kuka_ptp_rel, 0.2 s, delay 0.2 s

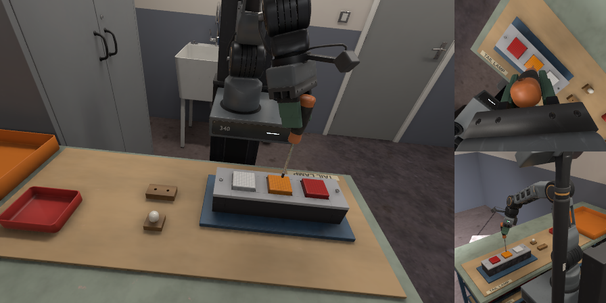R joints -7 4 116 22 47 -60, 465 99 263, 22 30 -93, 81 -59 0, 32. Torso joints 559. Base. Camera 880 -28 461, -81 0 -58, -7 99 8

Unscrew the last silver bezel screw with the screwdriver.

PTP_REL {A1 0.64, A2 -1.68, A3 1.84, A4 -12.18, A5 -2.67, A6 30.12}
GRIP(1.2)
